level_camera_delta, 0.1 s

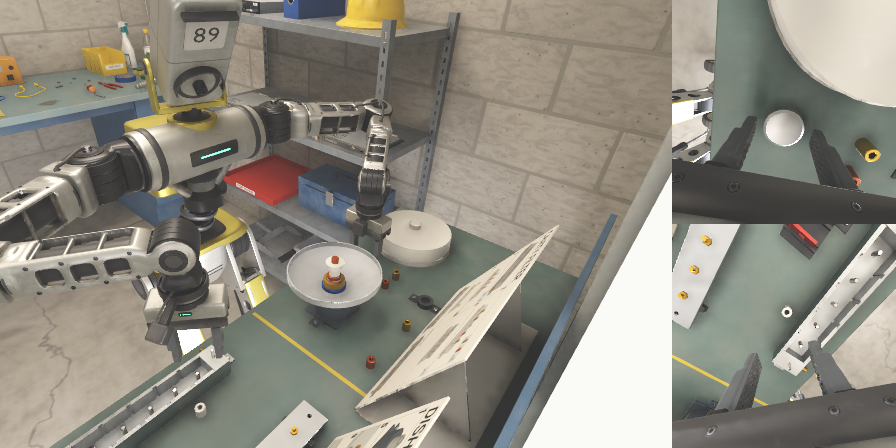R -199 535 438, 0 100 0, -99 0 -16, 54. L 104 639 858, 0 100 0, 77 0 -64, 60. Base. Camera 668, 2 54 84, 100 -4 0

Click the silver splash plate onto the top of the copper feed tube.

R500500500 L500513500500500500500
